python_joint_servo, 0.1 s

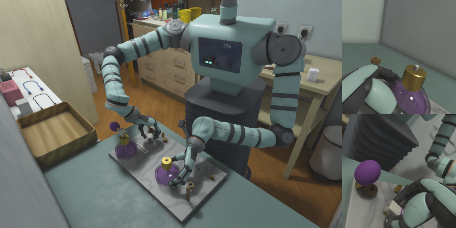R joints 72 52 -74 91 141 -83 -61, 438 -124 41, 0 0 -100, -62 78 0, 27, tips 13 20 104, 18 59 105, 3 59 105. L joints 29 19 -41 106 -2 -82 152, 552 62 47, 65 -54 -53, -64 -77 0, 76, tips 13 12 102, 18 -76 106, 4 -78 106. Torso joints 225. Base. Camera 897 349 591, -65 -51 -57, -59 81 -4
right.servo_j([1.261, 0.908, -1.283, 1.590, 2.456, -1.456, -1.064])
right.gripper.move(0.027)
right.move_thumb(0.013, 0.020, 0.104)
right.move_index(0.018, 0.059, 0.105)
right.move_middle(0.003, 0.059, 0.105)
left.servo_j([0.510, 0.337, -0.709, 1.856, -0.026, -1.423, 2.644])
left.gripper.move(0.076)
left.move_thumb(0.013, 0.012, 0.102)
left.move_index(0.018, -0.076, 0.106)
left.move_middle(0.004, -0.078, 0.106)
torso.move(0.225)
base.move(0.000, 0.000, 0.000)

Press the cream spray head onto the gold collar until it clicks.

right.servo_j([1.261, 0.908, -1.283, 1.589, 2.456, -1.457, -1.064])
right.gripper.move(0.019)
right.move_thumb(0.013, 0.024, 0.104)
right.move_index(0.018, 0.054, 0.105)
right.move_middle(0.003, 0.054, 0.105)
left.servo_j([0.510, 0.338, -0.711, 1.853, -0.031, -1.420, 2.646])
left.gripper.move(0.062)
left.move_thumb(0.011, -0.015, 0.106)
left.move_index(0.018, -0.057, 0.105)
left.move_middle(0.004, -0.069, 0.106)
